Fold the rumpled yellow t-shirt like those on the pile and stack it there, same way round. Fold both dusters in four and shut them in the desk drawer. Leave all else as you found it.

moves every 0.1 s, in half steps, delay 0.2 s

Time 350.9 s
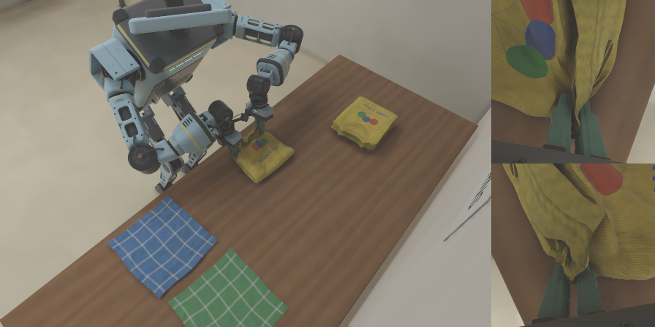C553 R502779471523597493567479429008e425749439 L530779501509596475429524566006e560722583

R506454493502500492500 L510454494494500507500
R506454491502500492500 L510454492495500505500
R511456488504500493500 L513456489495500505500
R514458485505500495500 L516458485495500505500
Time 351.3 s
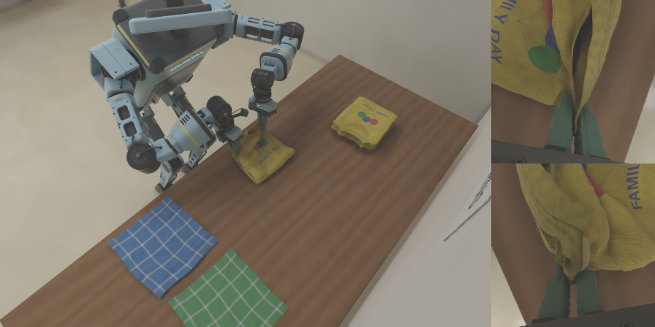C553 R504771470529596495566476429008e425745437 L532770499505596471428524565005e561719585

R517460481505500495500 L518458484495500505500
R516460483505500495500 L520460484495500505500
R516460483505500495500 L520460486495500505500
R516460483503500495500 L518462486495500505500
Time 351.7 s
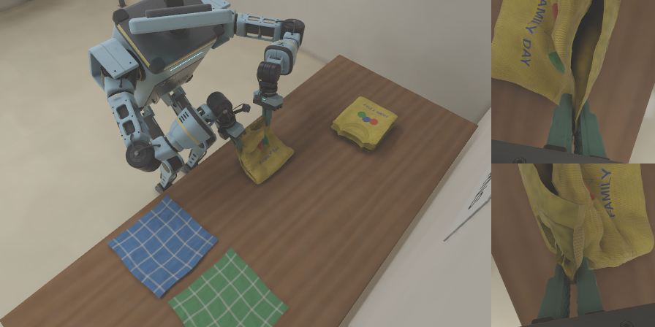C553 R508760466533595499565477428008e426741436 L536760496501594467427523564005e561716586

R513468487503500495500 L513468487495500505500
R508478492503500497500 L510478492e501486504
R505488495 L505488495498500501500
R502496499500500498500
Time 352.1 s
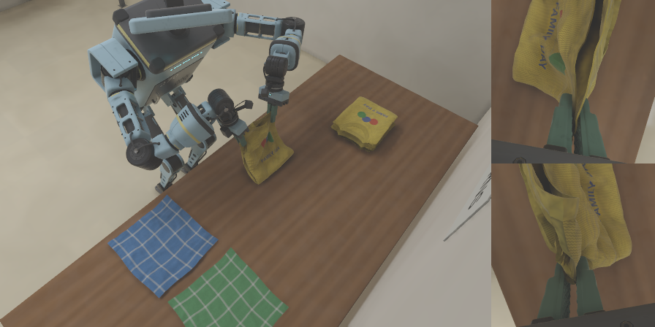C553 R510755463535594501565477427008e428738436 L539754494499594465426523564005e561713586

hold
hold
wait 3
R500498500 L502498500
R505488495 L505488495
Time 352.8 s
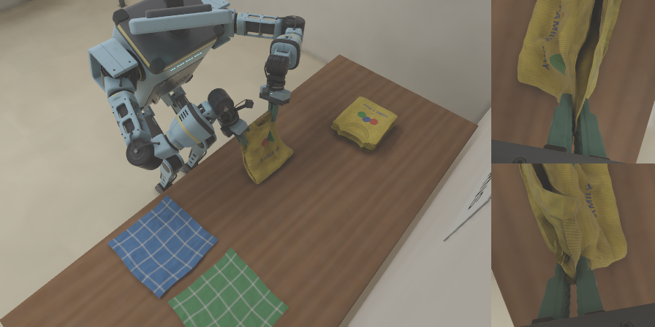C553 R510754463536593502564476427008e428738436 L539753493498593464426523564005e561713586

R511474490501498502500 L511474490502498500500
R516460483 L516460483
R522448479501496502500e522456501 L522448479501498502500
R524442477e517438496 L524442479501498502500
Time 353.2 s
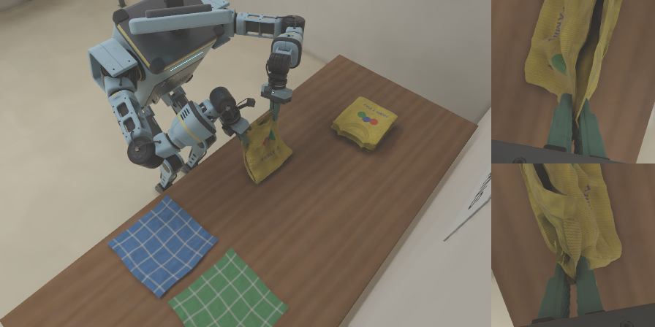C553 R513749461535594503565478428008e430735436 L541748491498594465426522563005e561710584

R526442478502496500500e517438498 L524444479501498502500
R526444479502494500500e521448505 L521444480501496502500
R524442479500492500500 L519442482501492502500
R524442477498490501500 L516442485500490502500
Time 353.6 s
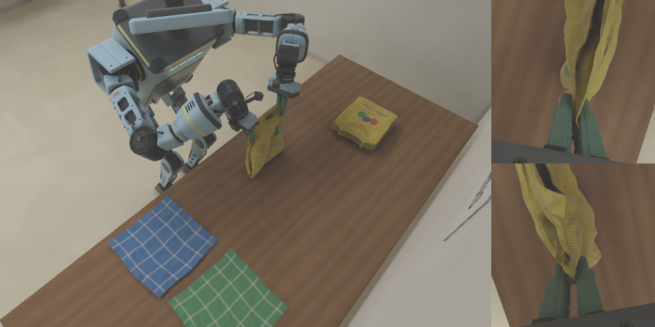C553 R519735455533594506569480430008e435722436 L547734486497594467423519561005e559704579

R526444478498490501500 L513444489500490502500
R528442480500488500500 L513444491501490502500
R525444481500488500500 L513446489501488502500
R520456484498490500500 L511456490500490502500
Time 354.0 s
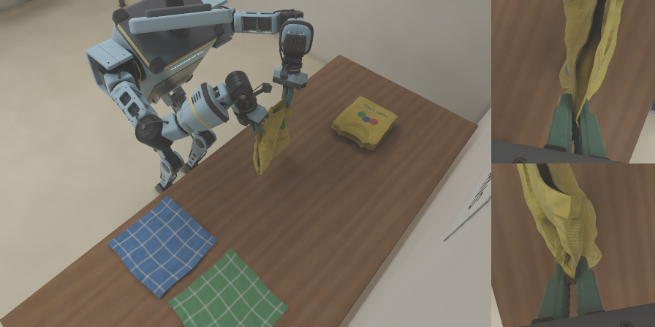C553 R525722451532594508575480437008e441712440 L550721483497594467419517555005e556698574

R515470487498494500500 L508468494500494502500
R508484494 L505482497
R502494499498498500500 L500494500500498500500
L500500500
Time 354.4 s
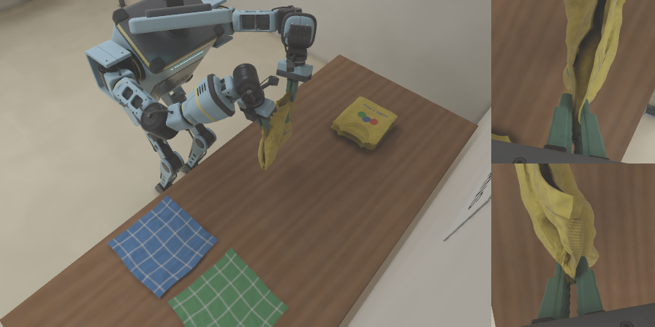C553 R527716449531595509577480440008e445705443 L551716482498594467416516552005e554694572

hold
hold
hold
hold
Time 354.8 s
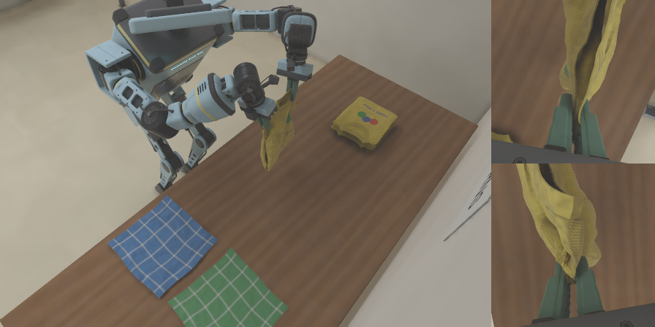C553 R527716449532595508577479440008e445705443 L551716482498594467416516552005e554694572

hold
hold
hold
hold
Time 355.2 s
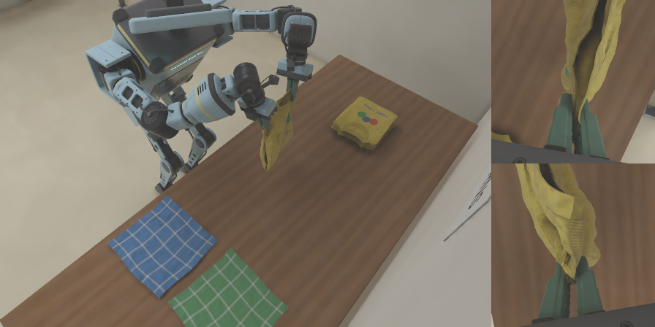C553 R527716448531595508577479440008e445705443 L551716482498594467416516552005e554694572

hold
hold
hold
hold
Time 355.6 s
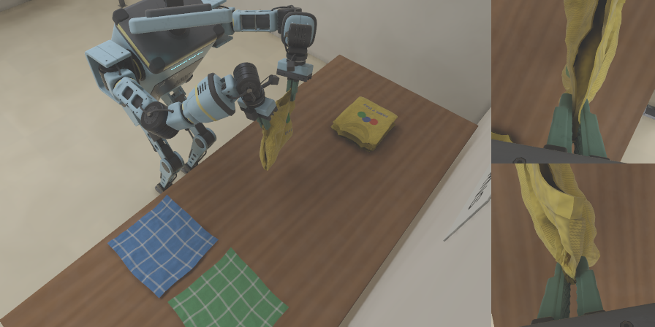C553 R527716448531595508577479440008e445705443 L551716482498594467416516552005e554694572

hold
hold
R502500499498494501500 L495500503500494502500
R507500498496486501500 L489500503500486502500
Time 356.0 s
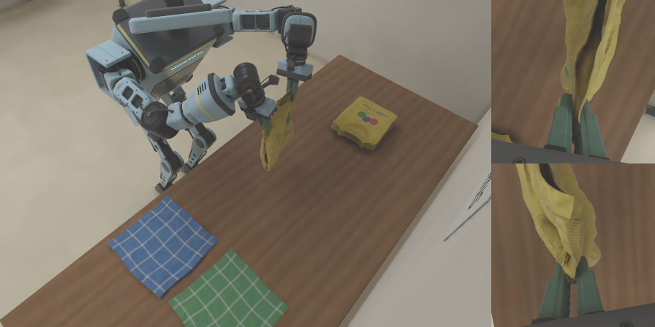C553 R527716448531595508577479440008e445705443 L551716482498594467416516552005e554694572

R513498497494478501500 L482500506500480502500
R515498497492474500500 L477498509499474504500
R515498497490472500500 L477498511497472503500
R515498496488470497500 L477498511497472503500
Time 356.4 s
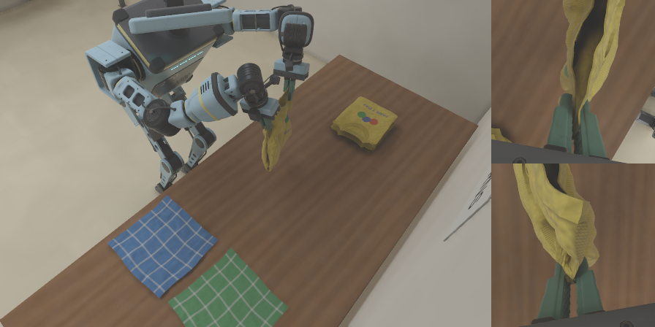C553 R530716448529595509587477455008e447703446 L547716484502594466408515536005e555693573

R517498496488470497500 L475498508499472504500
R515500496490472500500 L475498508499470504500
R515500496490472500500 L475500508499470504500
R515498496490472500500 L477500509499472504500
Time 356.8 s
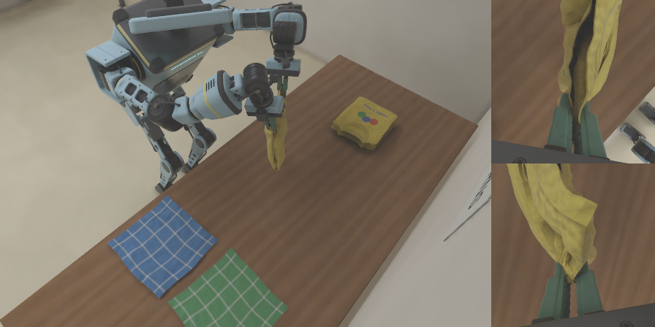C553 R533716447529596508593474475008e450701449 L542715486506594465403513518005e555692575

R517498498490470498500 L476498505499472504500
R517500498488470497500 L477498501498472501500
R517502498491472496500 L476500496496472501500e493484496
R518500500491472494500 L477502492496472501500
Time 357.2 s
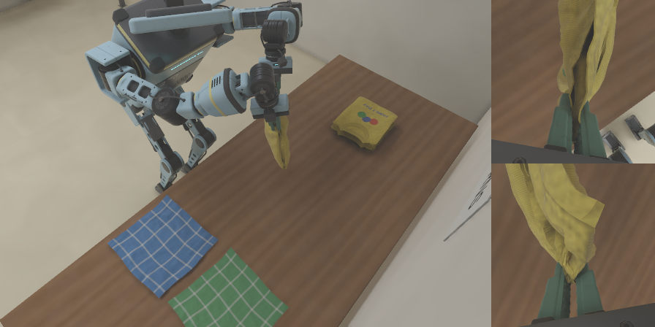C553 R537716446528596507596472498008e454698453 L537715487512593466401511496005e554690574

R518500500491470494500 L480500491497472503500
R518500500491470494500 L478500490497472503500
R518502500491472494500 L477502492496472501500
R518500502491472494500 L479500493496472501500
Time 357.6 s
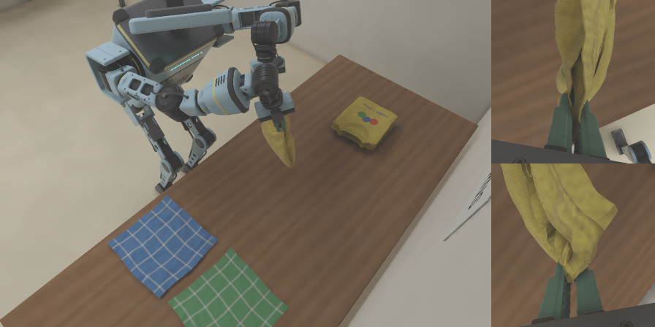C553 R541716446531595507593468521008e456697456 L532715485517593466404509475005e552687571

R518500502491470494500 L477500492496472501500
R518500500491472496500 L480500491496474501500
R515502499493478496500 L483500492498478501500
R510500500495484497500 L489500495498484501500
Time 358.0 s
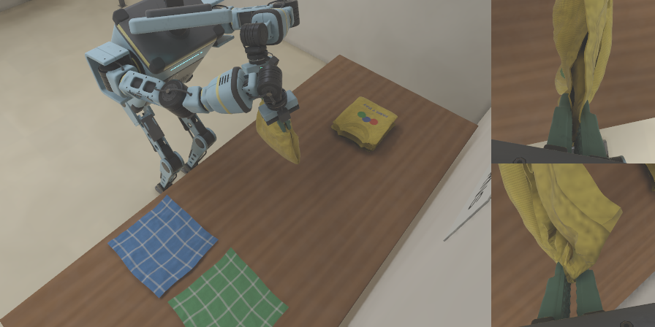C553 R545716446533594508585467542008e459695460 L527716483524591467411507455005e549684567

R506500501499490498500 L492500498498492500500
R502500500
hold
hold
